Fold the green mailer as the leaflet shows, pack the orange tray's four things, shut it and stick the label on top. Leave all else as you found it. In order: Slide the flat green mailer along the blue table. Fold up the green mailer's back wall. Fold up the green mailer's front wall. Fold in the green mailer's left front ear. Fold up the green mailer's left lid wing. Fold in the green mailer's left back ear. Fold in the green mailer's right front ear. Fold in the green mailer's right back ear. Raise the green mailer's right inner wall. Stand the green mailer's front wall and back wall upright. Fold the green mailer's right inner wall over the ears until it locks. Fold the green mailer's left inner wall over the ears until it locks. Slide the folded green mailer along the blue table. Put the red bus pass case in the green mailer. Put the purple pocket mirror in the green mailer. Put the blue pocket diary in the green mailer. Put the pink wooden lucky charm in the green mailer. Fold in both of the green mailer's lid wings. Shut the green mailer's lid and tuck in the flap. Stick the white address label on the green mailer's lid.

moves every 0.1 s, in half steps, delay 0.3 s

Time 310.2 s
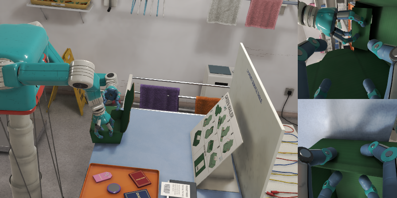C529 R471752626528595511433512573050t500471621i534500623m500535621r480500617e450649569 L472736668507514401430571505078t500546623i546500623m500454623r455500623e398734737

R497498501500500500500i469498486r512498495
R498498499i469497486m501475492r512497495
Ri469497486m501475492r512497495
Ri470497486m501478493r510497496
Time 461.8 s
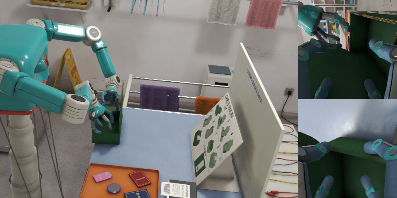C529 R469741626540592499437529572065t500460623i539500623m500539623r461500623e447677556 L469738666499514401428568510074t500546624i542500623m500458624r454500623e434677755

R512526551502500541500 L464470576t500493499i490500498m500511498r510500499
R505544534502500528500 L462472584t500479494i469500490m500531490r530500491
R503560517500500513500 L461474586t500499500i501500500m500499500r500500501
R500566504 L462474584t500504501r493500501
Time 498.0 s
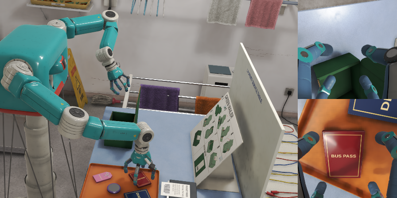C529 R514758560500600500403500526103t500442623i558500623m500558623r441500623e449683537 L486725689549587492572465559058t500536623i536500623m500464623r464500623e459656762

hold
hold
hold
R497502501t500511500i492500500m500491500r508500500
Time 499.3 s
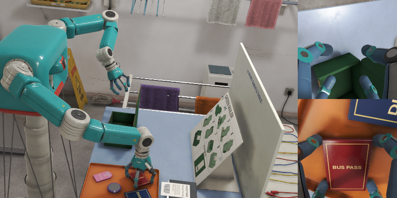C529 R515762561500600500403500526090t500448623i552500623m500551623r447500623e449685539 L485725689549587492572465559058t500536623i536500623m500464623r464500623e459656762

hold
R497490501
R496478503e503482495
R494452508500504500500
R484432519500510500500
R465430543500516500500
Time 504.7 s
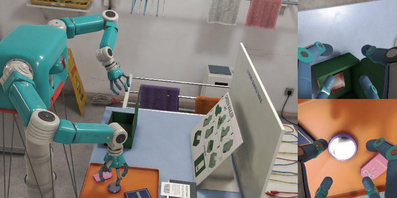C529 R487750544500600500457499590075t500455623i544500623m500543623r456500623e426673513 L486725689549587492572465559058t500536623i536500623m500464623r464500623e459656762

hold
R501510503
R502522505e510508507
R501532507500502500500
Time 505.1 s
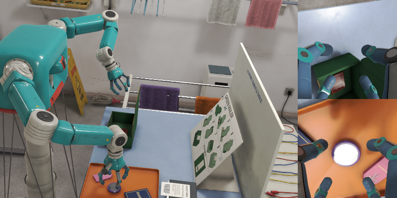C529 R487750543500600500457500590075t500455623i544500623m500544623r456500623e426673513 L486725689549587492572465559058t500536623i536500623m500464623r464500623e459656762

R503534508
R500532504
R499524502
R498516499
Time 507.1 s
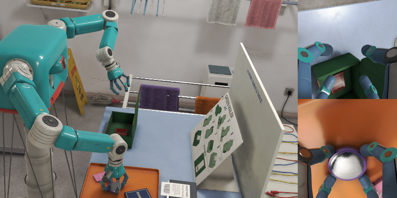C529 R488762545500600500458500591054t500467623i533500623m500534623r466500623e429678515 L485725689549587492572465559058t500536623i536500623m500464623r464500623e459656762

R498490499
R499478502
R499452511500498500500
R496434525500496500500
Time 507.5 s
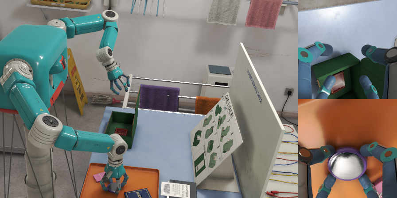C529 R488761545499600500458500591054t500467623i533500623m500534623r466500623e428678515 L486725689549587492572465559058t500536623i536500623m500464623r464500623e459656762

R493430553500494500500
R490440582500492500500
R490460609500490500500
R488476626500490500500e550504539
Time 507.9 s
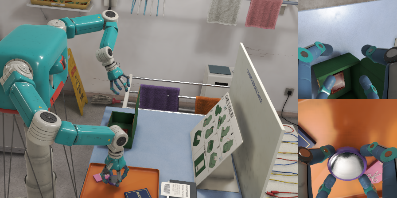C529 R487750550499600500455500589054t500467623i533500623m500534623r466500623e429673515 L485725689549587492572465559058t500536623i536500623m500464623r464500623e459656762

R486484634500490500500e558508550
R486486634500492500500
R489488633502492501500
R493488633502490501500
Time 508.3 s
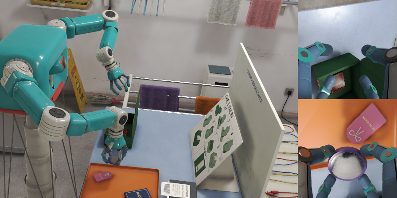C529 R485744576500600500449500586054t500467623i533500623m500534623r466500623e439673522 L486725689549587492572465559058t500536623i536500623m500464623r464500623e459656762

R499490634501490498500
R504492634501490498500
R507496632500490500500
R510504631500492500500
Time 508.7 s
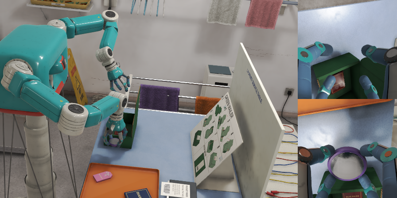C529 R483742604500600500443500582054t500467623i533500623m500534623r466500623e452677540 L486725689549587492572465559058t500536623i536500623m500464623r464500623e459656762

R511518615500492500500e529512611
R512534596501492498500
R509552565501494498500
R504564536
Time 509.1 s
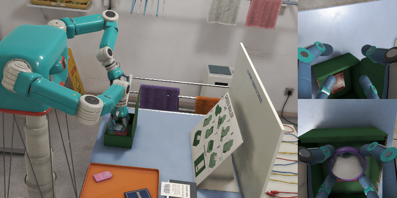C529 R486744632499600500438500578054t500467623i533500623m500534623r466500623e461681564 L486725689549587492572465559058t500536623i536500623m500464623r464500623e459656762

R501556512
R499540502t500502499i498500499
R498524499t500501500i499500500m500499500r501500500
R498510499t500499500i501500500m500501500r499500500
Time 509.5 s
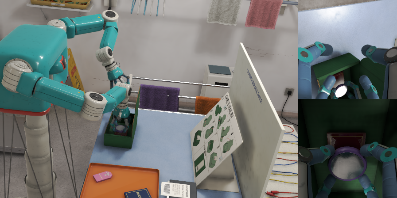C529 R487756641500600500436500577054t500467623i533500623m500534623r466500623e460687576 L486725689549587492572465559058t500536623i536500623m500464623r464500623e459656762

Rt500498500i502500500m500502500r498500500
Rt500496500i503500500m500504500r496500500
Rt500495500i505500500m500505500r495500500
Rt500492500i508500500m500507500r493500500
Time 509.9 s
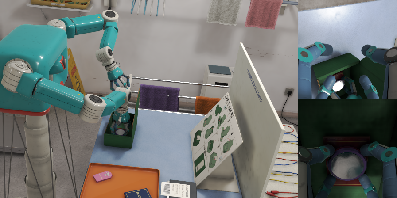C529 R487760641500600500436500577056t500466623i534500623m500535623r465500623e460689576 L486725689549587492572465559058t500536623i536500623m500464623r464500623e459656762

hold
R498496499
R498490499
R498478499
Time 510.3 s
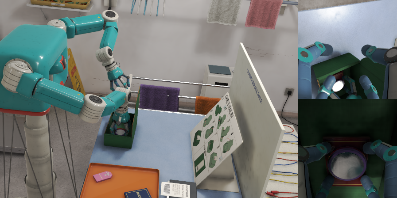C529 R487760641500600500436500577069t500458623i541500623m500541623r459500623e460689576 L486725689549587492572465559058t500536623i536500623m500464623r464500623e459656762

R498456499
R497438492500502500500t500496500i505500500m500505500r496500500
R494432468499510502500t500488500i513500500m500513500r487500500
R489436438496518503500t500480500i521500500m500521500r479500500
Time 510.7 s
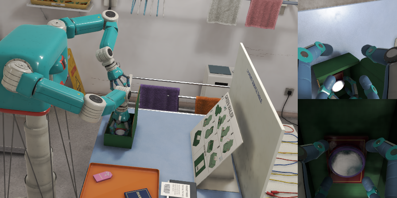C529 R487755641500600500436500577072t500457623i542500623m500542623r457500623e460687575 L486725689549587492572465559058t500536623i536500623m500464623r464500623e459656762

R484454402496528503500t500479500i523500500m500523500r476500500e492468411
R484474377496534503500m500517500r483500500
R485490367496536504500t500491500
R490496365496538504500t500496500
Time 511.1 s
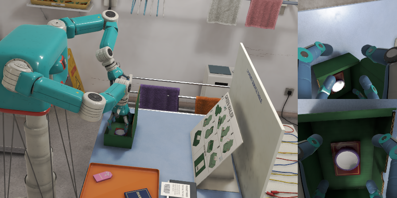C529 R485743628499600498446501584108t500439624i561500624m500561624r439500624e460680561 L486725689549587492572465559058t500536623i536500623m500464623r464500623e459656763

R500502363495538506500i501500500
R511502364493538505500
R522504363494538504500
R531506368494538504500
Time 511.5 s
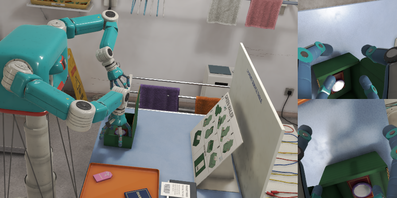C529 R484742599495600496471502596126t500430623i570500623m500570623r430500623e451677539 L486725689549587492572465559058t500536623i536500623m500464623r464500623e459656763

R538508367494538504500
R543510371494536504500
R547516371494538504500e488494487
R551518378494538504500
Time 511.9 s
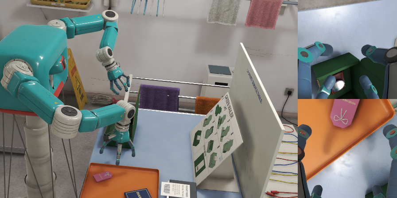C529 R491744570490599494499506600126t500430623i570500623m500570623r430500623e442675527 L485725689549587492572465559058t500536623i536500623m500464623r464500623e459656763

R553518383495536502500
R548518392495534502500
R536514415495526502500
R523508446497516501500
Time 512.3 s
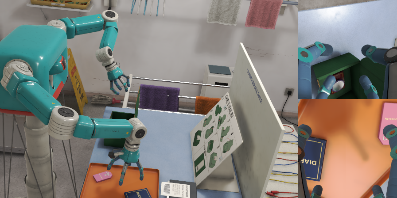C529 R502748544486599494526510596126t500430623i570500623m500570623r430500623e442676527 L486725689549587492572465559058t500536623i536500623m500464623r464500623e459656763

R511502474498508499500
hold
hold
hold
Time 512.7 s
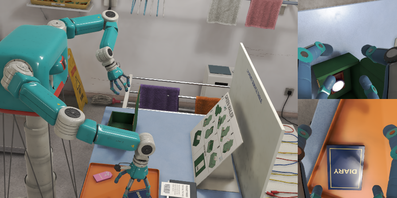C529 R508751531483598494539512591126t500430623i570500623m500570623r430500623e446679532 L486725689549587492572465559058t500536623i536500623m500464623r464500623e459656763

R493506501500502500500
R487516503
R485524503500504500500
R487526503
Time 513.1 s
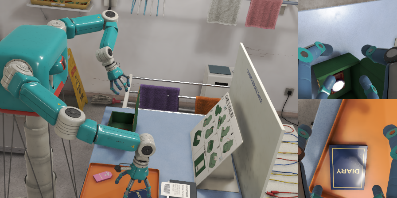C529 R508751531484598494540512591126t500430623i570500623m500570623r430500623e446679532 L486725689549587492572465559058t500536623i536500623m500464623r464500623e459656763

R492526503
R495520502
R495510506
R492502512
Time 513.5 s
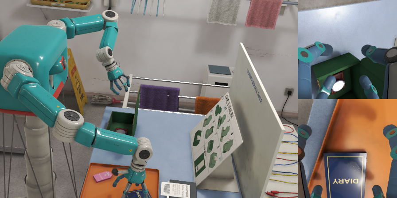C529 R505757532484598494541512590126t500430623i570500623m500570623r430500623e445682531 L486725689549587492572465559058t500536623i536500623m500464623r464500623e459656763

R488498519
R486498520
R486498520
R486496520
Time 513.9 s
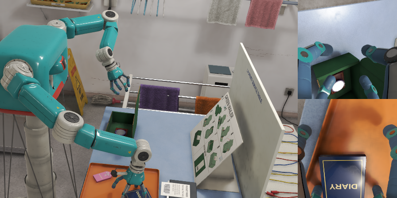C529 R504759534483598494541512590126t500430623i570500623m500570623r430500623e444683531 L486725689549587492572465559058t500536623i536500623m500464623r464500623e459656763

R488496519
R492498512
R495498506
hold
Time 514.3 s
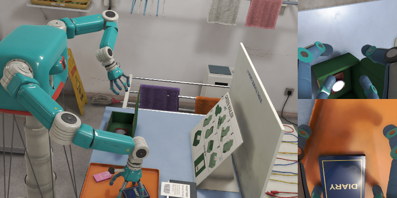C529 R501759538484598494541512590126t500430623i570500623m500570623r430500623e442683528 L486725689549587492572465559058t500536623i536500623m500464623r464500623e459656763

hold
hold
R504496500500498500500
R513496500500494500500
R521498502501492498500
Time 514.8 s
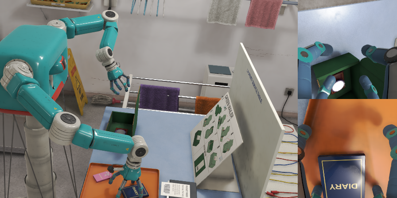C529 R501759539483598494541512590126t500430623i570500623m500570623r430500623e442683528 L486725689549587492572465559058t500536623i536500623m500464623r464500623e459656763

R526500506500494496500
R525500508502496492500
R524502510504498488500
R517506506506500483500e493498492
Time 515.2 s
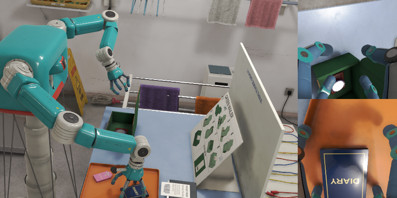C529 R505759539485599494538511592126t500430623i570500623m500570623r430500623e445684532 L486725689549587492572465559058t500536623i536500623m500464623r464500623e459656763

R512508504508500479500t500504500i496500500m500496500r504500500
R504504500507500486500t500512500i488500500m500488500r512500500
R500502500504500493500t500512500
Rt500509500i489500500m500489500r511500500
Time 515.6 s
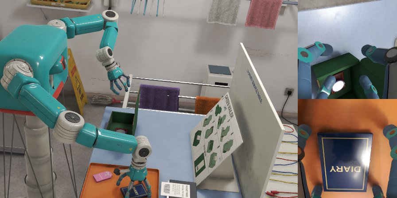C529 R510761541496600498538503593125t500431623i569500623m500569623r431500623e444684531 L486725689549587492572465559058t500536623i536500623m500464623r464500623e459656762

Rt500506500i490500500m500490500r510500500
Rt500496501i496500501m500496501r503500501
R497498501t500501501i490500501m500490501r509500501
Rt500506501i484500501m500484501r515500501
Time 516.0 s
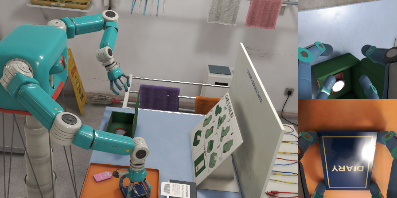C529 R510761541499600500538500593104t500441623i558500623m500559623r442500623e443684530 L486725689549587492572465559058t500536623i536500623m500464623r464500623e459656762

Rt500508501i486500501m500485501
Rr515500501
R498498499
Ri487499501r515499501
Ri487499501r515499501
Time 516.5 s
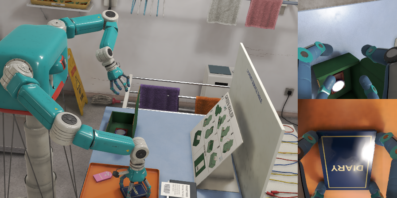C529 R510761541499600500538500593103t500441624i556500624m500557623r443500624e443684530 L486725689549587492572465559058t500536623i536500623m500464623r464500623e459656762

Ri487499501r515499501
R499488502i487499501r515499501
R498476504i487499501r515499501
R495452511501494498500i487498500r515498501
R486434522501486498500i487498500m499486501r515498501
R476430548500476500500i487498500m499486501r515498501
R464440576500468500500i488498501m499486501r515498501
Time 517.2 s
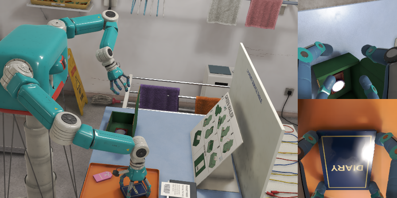C529 R510758542499600500537500593103t500441624i556500624m500557623r443500624e442682528 L486725689549587492572465559058t500536623i536500623m500464623r464500623e459656762

R456458601500464500500i488498501m499486501r515498501
R451476614500464500500i488498501m499486501r515498501e507486504
R445484622502464501500i487497501m499486501r515497501
R441488620502464501500i487497500m499486501r515497501
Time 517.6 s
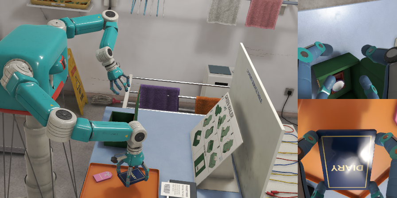C529 R504745554500600500519500598103t500441624i556500624m500557624r443500624e440675524 L486725689549587492572465559058t500536623i536500623m500464623r464500623e459656762

R440490618502464501500i487497500m499486501r515497501
R441492620502464501500i488497500m499486501r515497501
R455492623500464500500i488497501m499486501r515497501
R472492627500462500500i488497501m499486501r515497501
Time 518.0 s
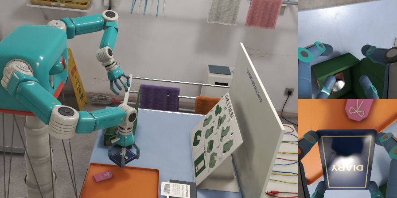C529 R492743579500600500492500600103t500441624i556500624m500557624r443500624e444675528 L486725689549587492572465559058t500536623i536500623m500464623r464500623e459656763

R491494628500464500500i488496501m498486501r515497501
R503494631502464501500i488496501m498487501r515496501
R508500630502464501500t500507501i488496500m498487501r516496501e545506615
R510510626500464500500i488496500m498487501r516496501e536506619
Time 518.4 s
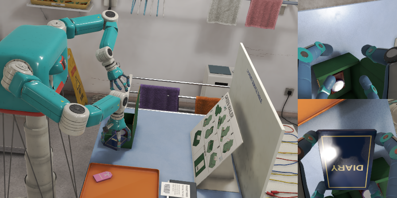C529 R484742606500600500465500594103t500441624i556500624m500557624r443500624e454679544 L486725689549587492572465559058t500536623i536500623m500464623r464500623e459656763

R513528603500472500500i488496500m498487501r516496501
R510546577500478500500i488496501m498487501r516496501
R505554543501486498500i488496501m498487501r516496501
R501552516t500505501i491497501m499490501r512497501
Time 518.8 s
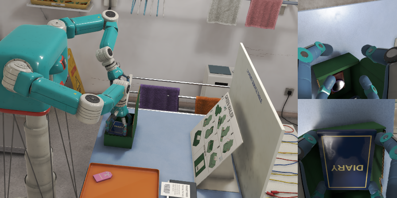C529 R486744633499600500442500581103t500441624i556500624m500557624r443500624e461681568 L486725689549587492572465559058t500536623i536500623m500464623r464500623e459656762

R501540503t500502500i497499500m500497500r504499500
R500522500t500499500i501500500m500501500r499500500
R497508501t500498500i502500500m500502500r498500500
Rt500497500i503500500m500503500r497500500
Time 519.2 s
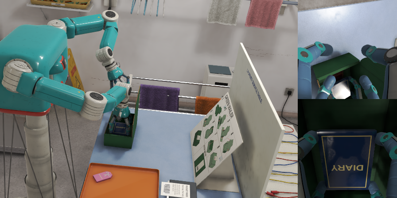C529 R487755641499600500435500576103t500441625i556500624m500557624r443500624e461687575 L486725689549587492572465559058t500536623i536500623m500464623r464500623e459656762

Rt500496500i504500500m500504500r496500500
Rt500491499i510500500m500510500r490500500
Rt500493499m500508500
Rt500496499r495500499
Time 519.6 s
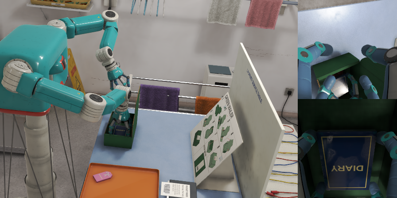C529 R487757641500600500435500576109t500438624i559500624m500560624r440500624e460688575 L485725689549587492572465559058t500536623i536500623m500464623r464500623e459656763

R498494499i502500499
R498490499
R500476500
R499458497t500506500i497500500m500497500r504500500
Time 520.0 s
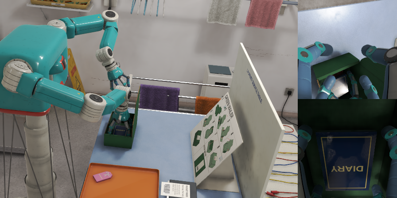C529 R487757641500600500435500576125t500431623i568500624m500569624r431500624e460688575 L486725689549587492572465559058t500536623i536500623m500464623r464500623e459656763

R495442479t500513500i489500500m500489500r512500500
R491436455i488500500r512500500
R484448420500502500500t500509500i489500500m500490499r512500500
R479466391t500505500i496500500m500491499r505500500e481470392
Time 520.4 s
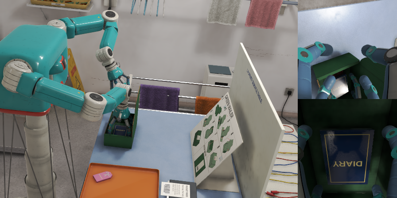C529 R487751640500600500435500576120t500434623i567500623m500567624r434500623e461684572 L486725689549587492572465559058t500536623i536500623m500464623r464500623e459656763

R475482373499502502500t500504500i495500500m500497500r505500500
R475492368499502502500i499500500r501500500
R475502364500502500500t500498500i492500500m500494500r508500500
R477508365500504500500t500498500i498500500m500497500r501500500
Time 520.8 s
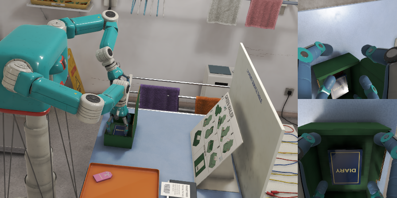C529 R484742622500600500436500577095t500445623i556500623m500554623r446500623e458678551 L486725689549587492572465559058t500536623i536500623m500464623r464500623e459656763

R478516366t500499500i497500500r503500500
R480522367499502502500t500508500i491500500m500492500r508500500
R482526372t500503500i501500500m500501500r498500500
R483526384500502500500r497500500
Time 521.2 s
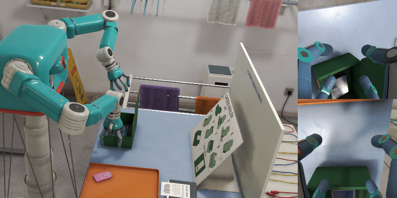C529 R479743593500600500438500579092t500445623i551500623m500551623r450500623e443675527 L486725689549587492572465559058t500536623i536500623m500464623r464500623e459656763

R487520410
R491510442498502499500
R496504473
R497500492
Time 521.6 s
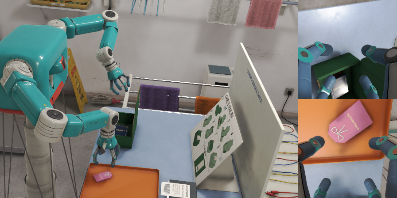C529 R476749566500600501439499579088t500449624i550500623m500550623r450500623e429672514 L485725689549587492572465559058t500536623i536500623m500464623r464500623e459656763

hold
hold
R497512501500510500500t500497500i503500500m500503500r497500500
R496528500500518500500
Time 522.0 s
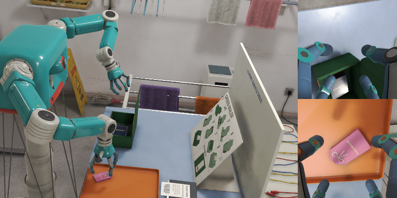C529 R475750561500600500440500580090t500448623i551500623m500552623r448500623e427672513 L486725689549587492572465559058t500536623i536500623m500464623r464500623e459656763

R494536499500520500500
R494536499500516500500
R496532500
R497522501e506508505
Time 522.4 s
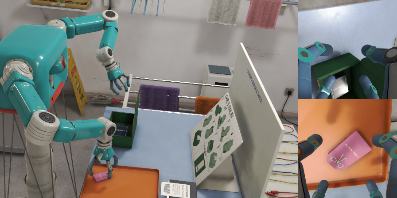C529 R475756561500600500448500585095t500446624i554500623m500554623r446500623e427675514 L486725689549587492572465559058t500536623i536500623m500464623r464500623e459656762

R497512501
hold
hold
Rt500506500i497500500m500497500r504500500
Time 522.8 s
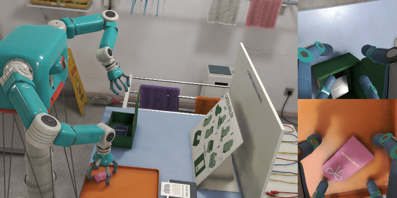C529 R474761561499600500451500587095t500446624i554500623m500554623r446500623e427677515 L486725689549587492572465559058t500536623i536500623m500464623r464500623e459656762

Rt500514500i489500500m500489500r512500500
R500498500i489500500m500489500
Rt500508500i489500500m500489500r512500500
Ri489500500m500489500r510500500
Rt500502500i501500500m500495500r499500500
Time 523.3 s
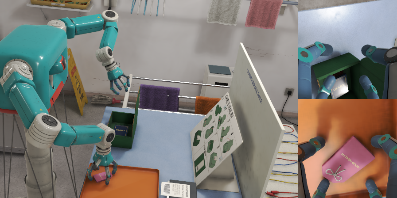C529 R474761561500600500451500587077t500456624i547500623m500547623r454500623e428677515 L486725689549587492572465559058t500536623i536500623m500464623r464500623e459656763

Rt500505500i501500500m500495500r499500500
Rm500497500
Rt500503499i493500499m500494499r507500499
Rt500505498i487500498m500489497r513500498
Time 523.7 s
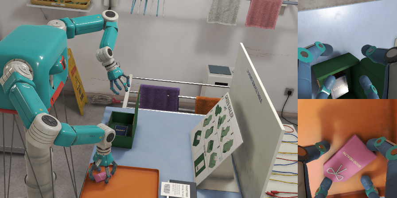C529 R474761561500600500451500587065t500460624i546500624m500539623r455500623e428677515 L485725689549587492572465559058t500536623i536500623m500464623r464500623e459656763

Rt500507497i484500497m500487496r517500497
hold
Rt500503499i485500498m500494499r515500498
Rm500498500
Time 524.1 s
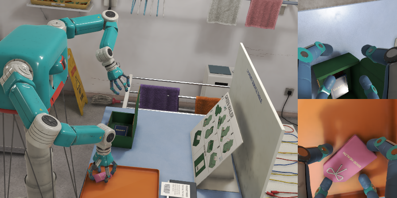C529 R474761561500600500451500587050t500466622i544500623m500530621r457500623e428677515 L486725689549587492572465559058t500536623i536500623m500464623r464500623e459656763

hold
hold
hold
hold
